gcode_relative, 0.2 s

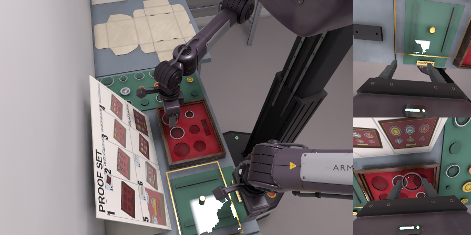R 388 -56 69, 0 -1 -100, -15 -99 1, 55. L 314 308 99, 0 -1 -100, -15 -99 1, 81. Base. Camera 562 462 822, -21 -55 -81, -93 37 -1

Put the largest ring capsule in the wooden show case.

T1 G91 G1 X-0.7 Y48.2 Z0.0 A0.0 B0.0 C0.0 S46.8
